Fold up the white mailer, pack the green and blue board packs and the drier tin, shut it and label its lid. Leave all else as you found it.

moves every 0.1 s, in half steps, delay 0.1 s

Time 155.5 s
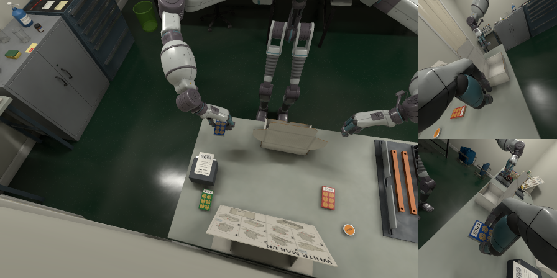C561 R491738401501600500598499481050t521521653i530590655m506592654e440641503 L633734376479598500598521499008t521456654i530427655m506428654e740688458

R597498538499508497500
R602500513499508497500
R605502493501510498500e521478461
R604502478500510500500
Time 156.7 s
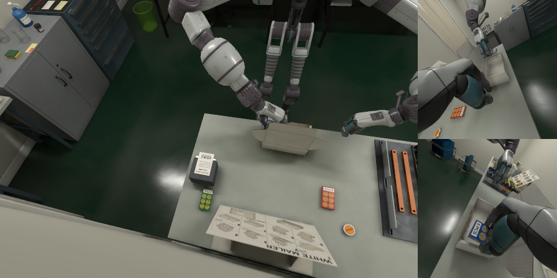C561 R555739392502600500592498461050t521521653i530590655m506592654e465627472 L633734376479598500598521499008t521456654i530427655m506428654e740688458

R594500467498502499500
R559500479
hold
R497498501
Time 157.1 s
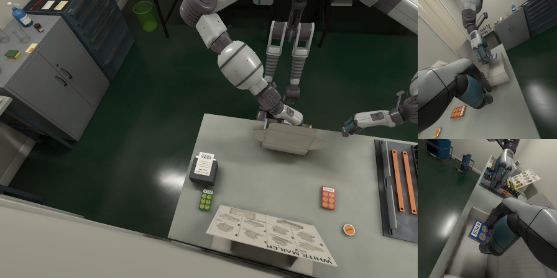C561 R568739388502600500592498460050t521521653i530590655m506592654e475625464 L633735376479598500598521499008t521456654i530427655m506428654e740688458

hold
hold
hold
R503498499
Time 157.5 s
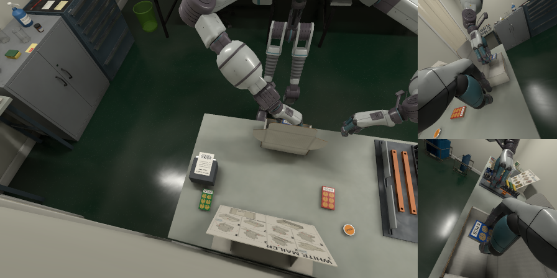C561 R568739388503600499592497460050t521521653i530590655m506592654e474625464 L633734376479598500598521499008t521456654i530427655m506428654e740688458

R503496499
hold
hold
hold
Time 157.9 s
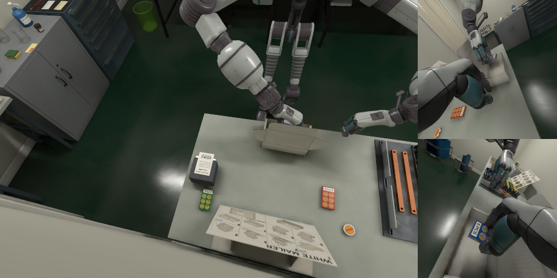C561 R568738388503600499592497460050t521521653i530590655m506592654e474625464 L633734376479598500598521499008t521456654i530427655m506428654e740688458

hold
R503528495
R504558491
R503576492
R502570494499498502500
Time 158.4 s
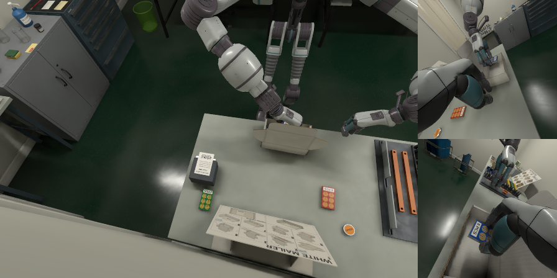C561 R569746387503600499592497460050t521521653i530590655m506592654e476632461 L633734376479598500598521499008t521456654i530427655m506428654e740688458

R501568498
R501564503
R499552502
R500536500t502514498i500489498
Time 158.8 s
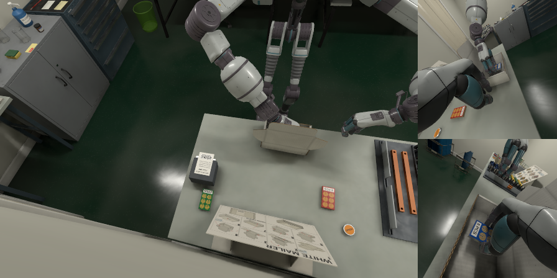C561 R569761387502600499592498461050t521521653i530590655m506592654e478641458 L633734376479598500598521499008t521456654i530427655m506428654e740688458

R500518500t501505500i500496500m500499500
Rt500499500i500501500m500501500
R499502502
Ri500501500m500501500
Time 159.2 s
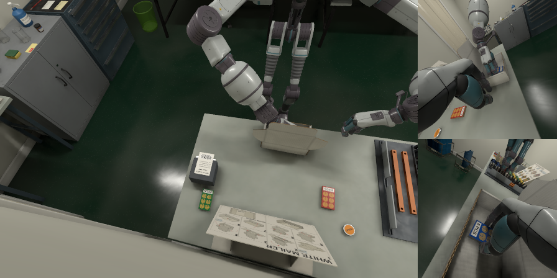C561 R569764386502600499592498461052t521519653i530592655m506592654e478643458 L633734376479598500598521499008t521456654i530427655m506428654e740688458

Rt500499500i500501500m500501500
Rt500497500i500503500m500503500
Rt500494500i500509499m500507500
Rt501493500i500508500
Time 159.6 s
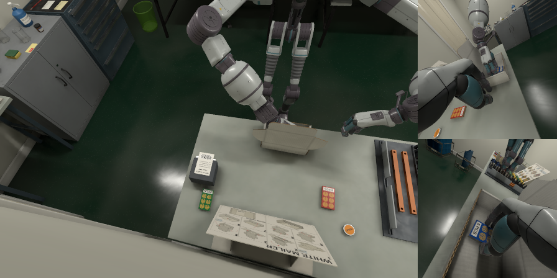C561 R569764387502600499592498461058t521517653i530596655m506596654e478643458 L633734376479598500598521499008t521456654i530427655m506428654e740688458

Ri500505500
Rt501496500m500501501
hold
Ri500499500
Rt500499500
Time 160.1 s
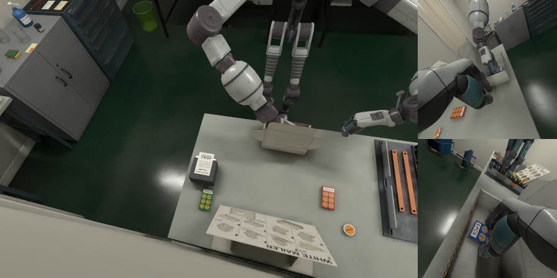C561 R569764387502600499592498461067t522512653i530600655m506600655e478643458 L633734376479598500598521499008t521456654i530427655m506428654e740688458

Rt501500500
Rt500501500
hold
R500486500t500502500 L500480500
R500462500 L500446500
R501442498t500502500 L500418500
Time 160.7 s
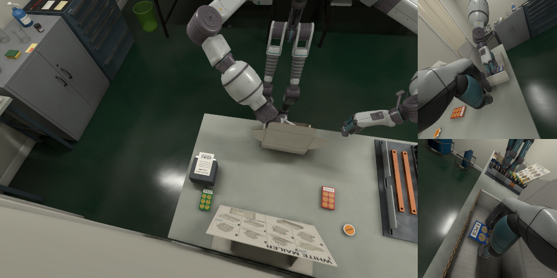C561 R569762387502600499592498461066t522513653i530600655m506600655e478640458 L633732376479598500598521499008t521456654i530427655m506428654e741687458

R500436500t499502500 L499410502
R495430504t499498500i500504500m500505500 L499432502
R486414510t500494500i500508500m500508500 L499466497
R469410518498498499500t500493500m500508500e463448545
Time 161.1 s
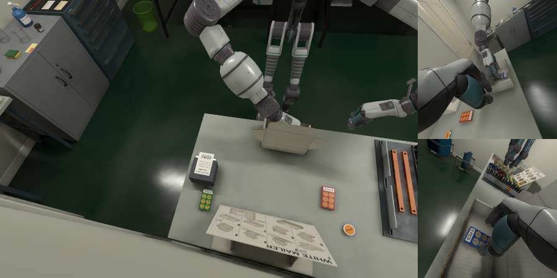C561 R568745387502600499592498461071t521512653i530604655m506604655e476629462 L633716376479598500598521499008t521456654i530427655m506428654e741683456

R447416525497496501500e445458562 L500500500
R427434531493494503500t500498500e436470570
R412450535491494503500
R405462535488492504500
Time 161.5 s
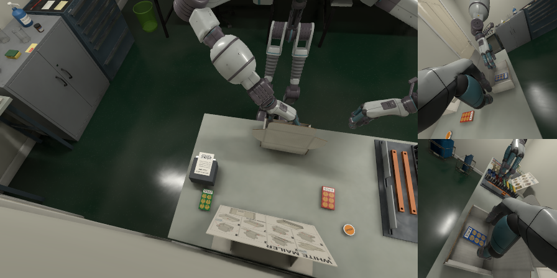C561 R553730393500600493594497465080t521508653i530608655m506608655e463621477 L633716376479598500598521499008t521456654i530427655m506428654e741683456

R403468534488492504500
R403468534489492505500e423528593
R403468534489492505500e428534597
R403470534489492505500e438528596
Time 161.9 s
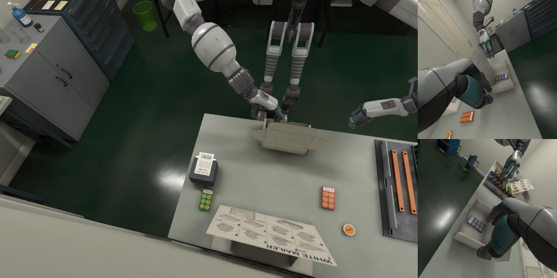C561 R535724399498599485595497470080t521508653i530608655m506608655e447625496 L633716376479598500598521499008t521456654i530427655m506428654e741683456

R405468535488492504500e446530596
R405470535488492504500e448538600
R403468534488492504500e457534597
R423474526492494504500e471522572
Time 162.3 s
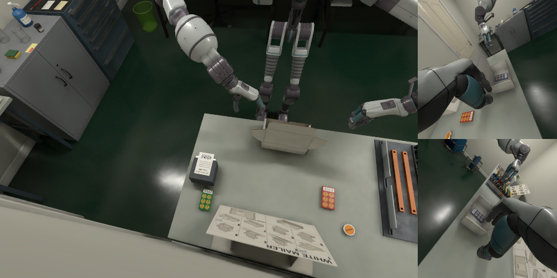C561 R514717405497597475597497476080t521508653i530608655m506608655e436632517 L633716376479598500598521499008t521456654i530427655m506428654e741683456

R463488512
R493498500
hold
hold
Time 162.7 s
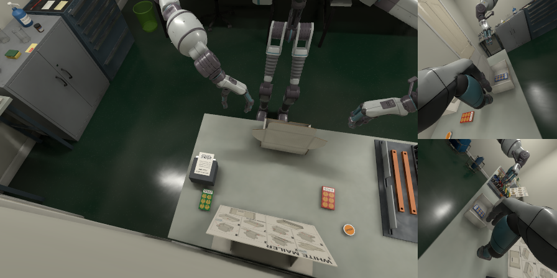C561 R507715408496596473597498478080t521508653i530608655m506608655e434633522 L633716376479598500598521499008t521456654i530427655m506428654e741683456

hold
R499500502
R498500503 L498498503
hold
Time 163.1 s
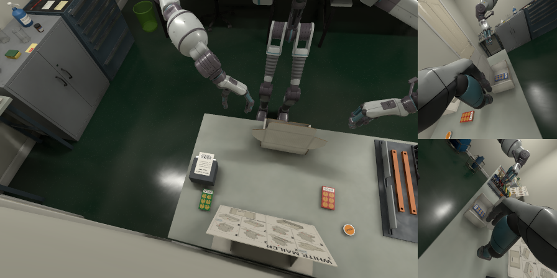C561 R507715408496596473597498478080t521508653i530608655m506608655e434633522 L633715376479598500598521499008t521456654i530427655m506428654e741683456

hold
hold
B504500500
B515500500
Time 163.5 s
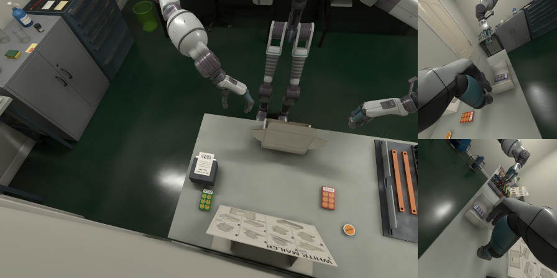C561 R507715408496596473597498478080t521508653i530608655m506608655e434633521 L633715376479598500598521499008t521456654i530427655m506428654e741683456

B530500500
R497506491500498500500 B544500500
B554500500
B558500500
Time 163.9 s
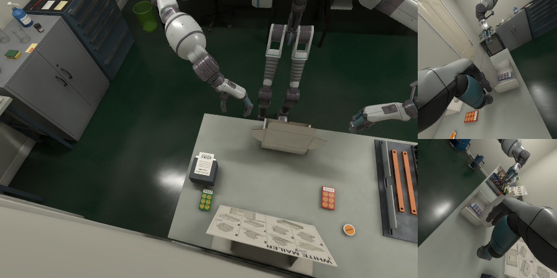C561 R503714396496596472598498478080t521508653i530608655m506608655e430633506 L630715364479598499598521499008t521456654i530427655m506428654e737683440

B557500500
B549500500
B537500500
B522500500
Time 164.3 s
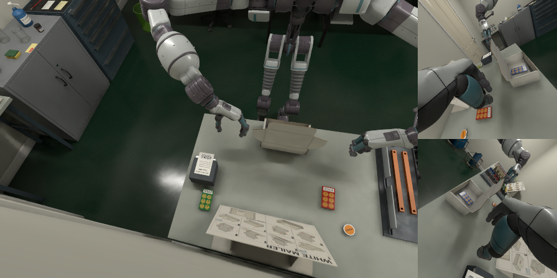C561 R497715372496596473598498478080t521508653i530608655m506608655e425633485 L624716340479598501598521499008t521456654i530427655m506428654e731683419

hold
hold
hold
hold
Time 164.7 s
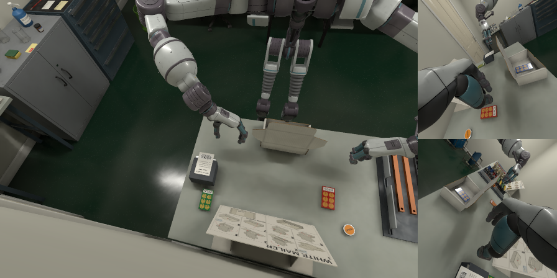C561 R497715369496596473598498478080t521508653i530608655m506608655e424633483 L623715338479598500598521499008t521456654i530427655m506428654e731683418

hold
hold
hold
hold
